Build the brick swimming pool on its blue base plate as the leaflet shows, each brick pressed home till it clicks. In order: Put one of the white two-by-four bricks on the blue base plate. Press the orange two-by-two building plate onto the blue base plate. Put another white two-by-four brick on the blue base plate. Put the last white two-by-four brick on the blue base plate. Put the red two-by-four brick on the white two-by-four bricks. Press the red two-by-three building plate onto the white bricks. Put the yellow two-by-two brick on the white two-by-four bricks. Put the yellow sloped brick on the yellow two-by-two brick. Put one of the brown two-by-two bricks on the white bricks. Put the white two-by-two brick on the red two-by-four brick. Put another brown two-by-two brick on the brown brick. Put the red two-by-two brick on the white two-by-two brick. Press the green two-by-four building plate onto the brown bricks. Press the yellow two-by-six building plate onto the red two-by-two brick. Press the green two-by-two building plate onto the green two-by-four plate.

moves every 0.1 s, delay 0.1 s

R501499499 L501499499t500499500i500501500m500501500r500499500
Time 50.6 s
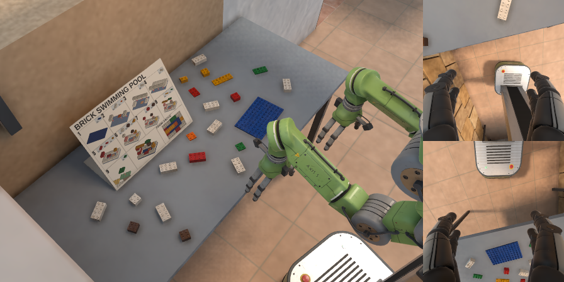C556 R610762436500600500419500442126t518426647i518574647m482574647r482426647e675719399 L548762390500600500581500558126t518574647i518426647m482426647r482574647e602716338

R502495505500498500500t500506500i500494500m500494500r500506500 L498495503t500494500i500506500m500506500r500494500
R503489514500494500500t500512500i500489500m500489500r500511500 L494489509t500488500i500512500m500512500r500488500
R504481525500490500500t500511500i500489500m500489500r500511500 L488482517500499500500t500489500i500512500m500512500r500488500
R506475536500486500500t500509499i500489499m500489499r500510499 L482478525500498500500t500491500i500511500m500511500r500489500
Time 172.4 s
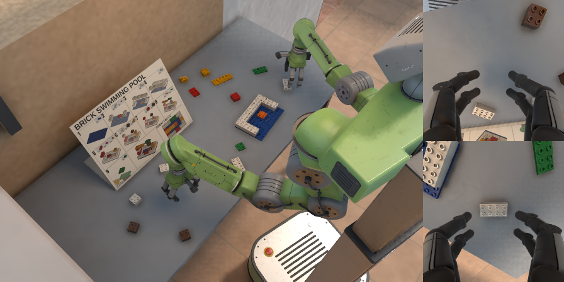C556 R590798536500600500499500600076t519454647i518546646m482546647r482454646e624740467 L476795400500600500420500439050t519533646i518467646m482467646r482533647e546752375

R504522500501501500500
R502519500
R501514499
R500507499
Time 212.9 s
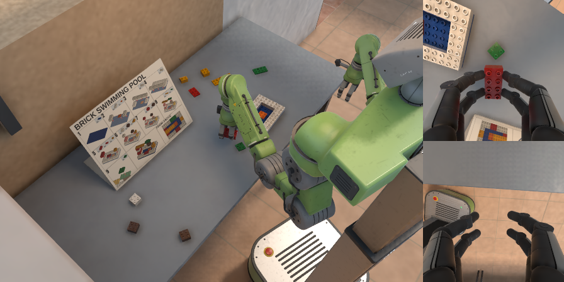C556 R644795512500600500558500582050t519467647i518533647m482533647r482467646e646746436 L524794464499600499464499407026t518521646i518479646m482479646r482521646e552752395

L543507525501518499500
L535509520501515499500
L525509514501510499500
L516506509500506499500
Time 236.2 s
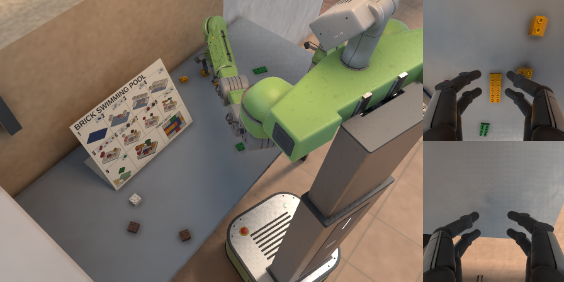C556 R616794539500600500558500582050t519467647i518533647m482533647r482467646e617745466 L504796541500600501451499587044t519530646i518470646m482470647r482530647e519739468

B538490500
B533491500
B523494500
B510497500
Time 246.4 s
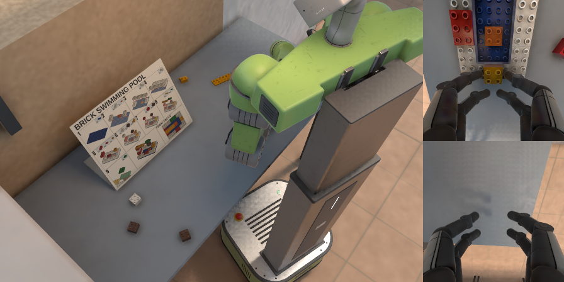C556 R622795557500600500558500582050t519467647i518533647m482533647r482467646e615749482 L567801511500600500419500559041t519528646i518471646m482481644r482519644e540758441

Lt500499501i500501500m500492502r500508502
hold
Lm500498501r500502501
Lm500499501r500501501
hold
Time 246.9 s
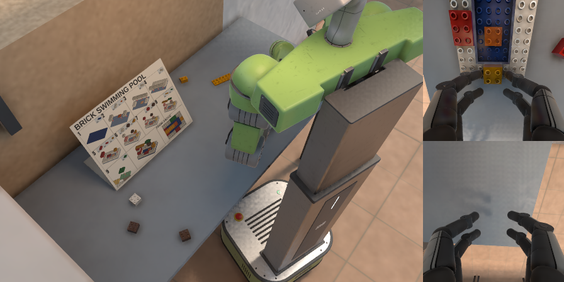C556 R622795557500600500558500582050t519467647i518533647m482533647r482467646e615749482 L567801511500600500419500559039t519527646i518472646m482473647r482527647e540758441

L500498499
L500493499
L500487499
L500483499
L496480500500499500500t500503500i500498500m500497500r500503500
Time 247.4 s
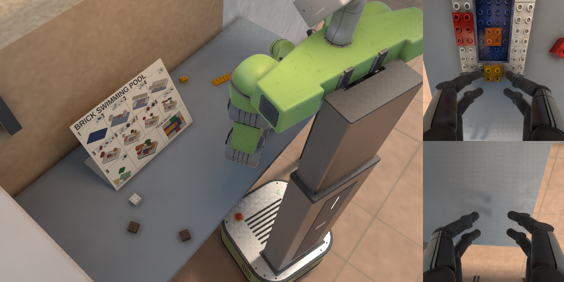C556 R622795557500600500558500582050t519467647i518533647m482533647r482467646e615749482 L567797511500600500419500559039t519527646i518472646m482473647r482527647e541755441

L478483507500493500500i500497500
L458487515500487500500t500503500m500497500
L447491519500484500500
L444493520500483500500
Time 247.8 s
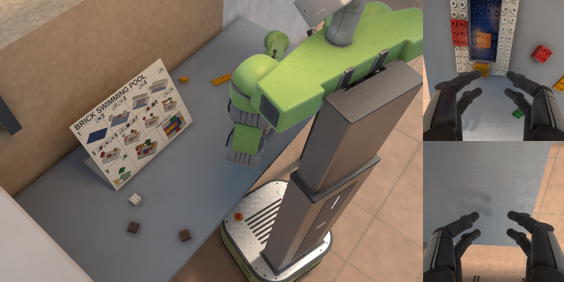C556 R623795557500600500558500582050t519467647i518533647m482533647r482467646e615749482 L555791516500600500412500547044t519530647i518470646m482470647r482530647e536751445

L444495520500482501500
L444497520500482501500
Re500501500 L444499520501482501500e482489516
L444500520501483501500
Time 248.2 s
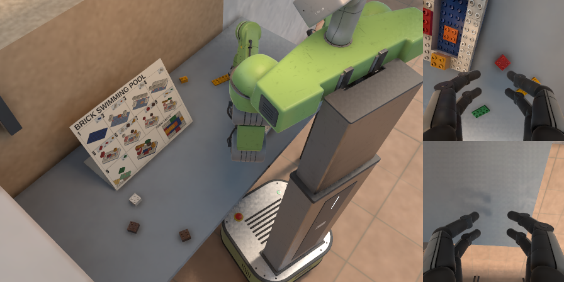C556 R622795557500600500558500582050t519467647i518533647m482533647r482467646e615749482 L530789525501600499402501522045t519530647i518469646m482470647r482530647e529747452

L443501520501483501500
L443502520501482501500
L443503520501482501500
L444504520501483501500
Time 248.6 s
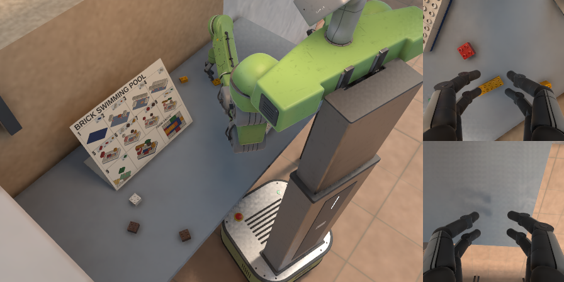C556 R622795557500600500558500582050t519467647i518533647m482533647r482467646e615749482 L505790534501600499400501495045t519530647i518469646m482470647r482530647e518742462

L444506520501483501500
L446507520502483501500
L453508517502485501500
L461508513501487502500
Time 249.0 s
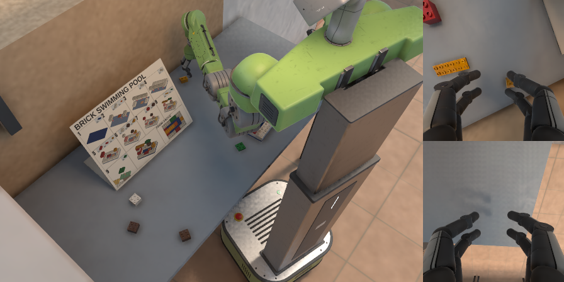C556 R622795557500600500558500582050t519467647i518533647m482533647r482467646e615749482 L481793544501600499405501470045t519530647i518469646m482470647r482530647e506736473

L472507510501491502500
L482504507502495501500
L492502503502497501500
L498500500
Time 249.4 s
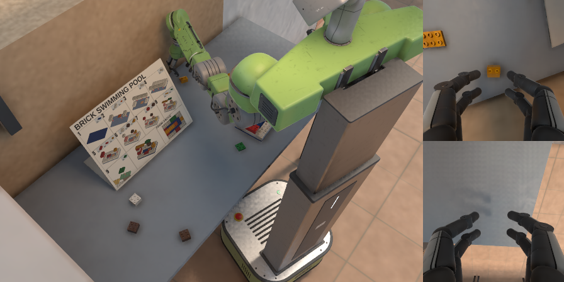C556 R622795557500600500558500582050t519467647i518533647m482533647r482467646e615749482 L470796548501600499409500458045t519530647i518469646m482470647r482530647e501732477

hold
hold
hold
hold
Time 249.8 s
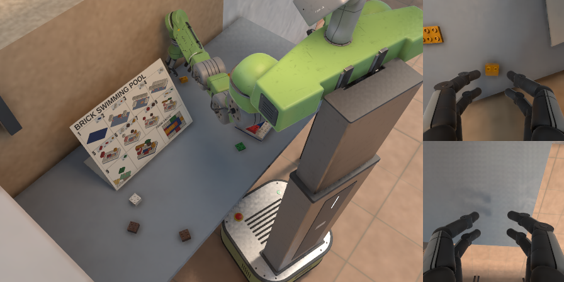C556 R622795557500600500558500582050t519467647i518533647m482533647r482467646e615749482 L470796548500600500409500458045t519530647i518469646m482470647r482530647e501732477

L501509502
L501519504e498502506
Re500501501 L500521503e498505506
L500519501
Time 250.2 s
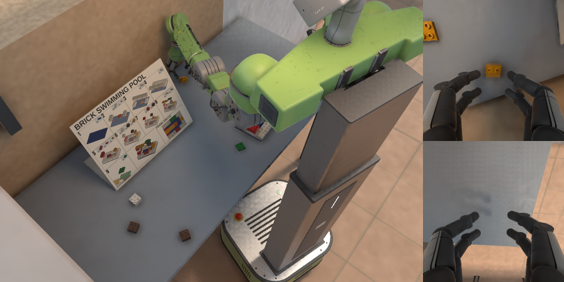C556 R622795557500600500558500582050t519467647i518533647m482533647r482467646e615750482 L470803549500600500409500458045t519530647i518469646m482470647r482530647e501734479

L500513499
L500507498
L500503498
hold
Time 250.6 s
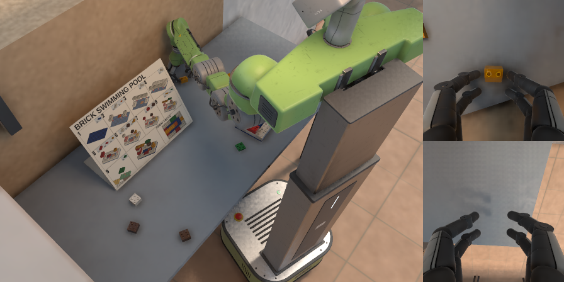C556 R622795557500600500558500582050t519467647i518533647m482533647r482467646e615749482 L470808549500600500409500458045t519530647i518469646m482470647r482530647e501735479

hold
Lt500497500i500502500m500503500r500497500
Lt500492500i500508500m500509500r500491500
Lt500488500i500511500m500512500r500488500
Lt500488500i500511500m500512500r500488500
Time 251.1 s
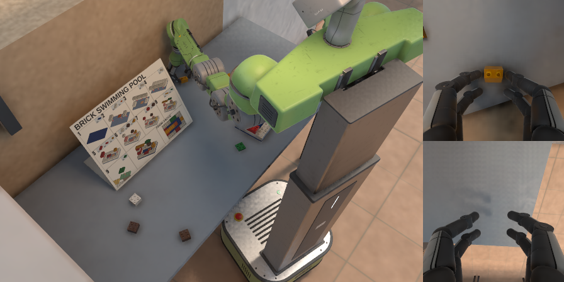C556 R622795557500600500558500582050t519467647i518533647m482533647r482467646e615749482 L470808549500600500409500458032t519523647i518475646m482476647r482523647e501735479

Lt500490500i500511500r500493500
Lt500501500i500499500m500506500r500494500
Lt500496498i500505498m500504498r500496498
Lt500489496i500514495m500511496r500489496
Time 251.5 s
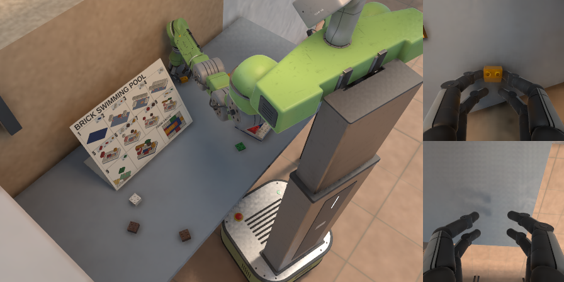C556 R622795557500600500558500582050t519467647i518533647m482533647r482467646e615749482 L470808549500600500409500458029t519521647i518476647m482485647r482515647e501735479

Lt500483494i500522492m500517492r500483492
Lt500483493i500524491m500517492r500483492
Lt500483493i500525490r500488494
Lm500510495
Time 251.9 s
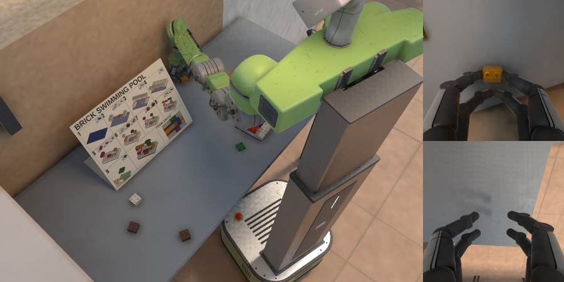C556 R622795557500600500558500582050t519467647i518533647m482533647r482467646e615749482 L470808549500600500409500458026t519519647i518477647m482494642r482506642e501735479

Lt500484494i500525491
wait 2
L500493499
L500486499
L501481498
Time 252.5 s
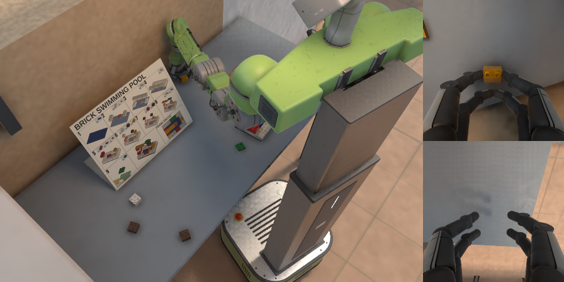C556 R622795557500600500558500582050t519467647i518533647m482533647r482467646e615749482 L470805550500600500409500458026t519519647i518477647m482494642r482506642e501734479

L501478497
L500477496
L503480492499498500500
L518484486499488500500
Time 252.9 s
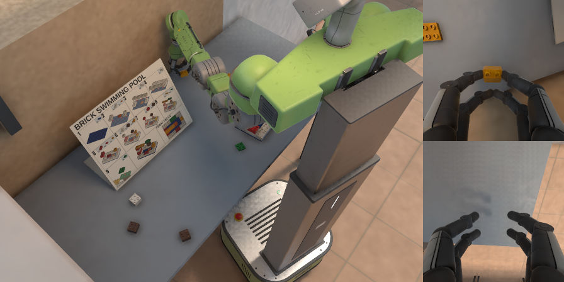C556 R622795557500600500558500582050t519467647i518533647m482533647r482467646e615749482 L470796548499600500410499457026t519519647i518477647m482494642r482506642e502733477

L536487480500477499500
L546489477500471499500e525514475
L548491476499470499500
L548493477499469499500
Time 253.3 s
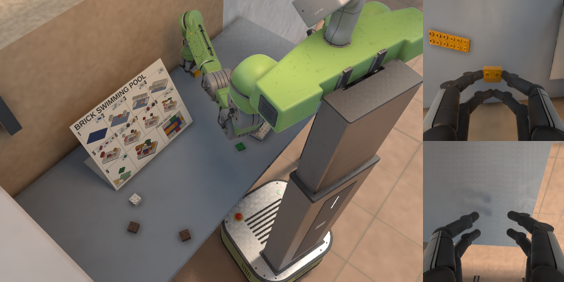C556 R623795557500600500558500582050t519467647i518533647m482533647r482467646e615749482 L488790539499600501433500425026t519519647i518477647m482494642r482506642e512738466

L548496477499469499500
L547498477499469499500
L548499477499469499500
L549499476499469499500
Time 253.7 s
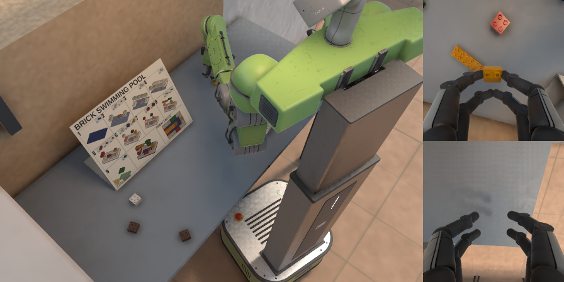C556 R622795557500600500558500582050t519467647i518533647m482533647r482467646e615749482 L509789529499600501475501403026t519519647i518477647m482494642r482506642e523739454

L548499476499469499500e518504477
L548500476499469499500
L548501477499469499500
L548502477500469499500
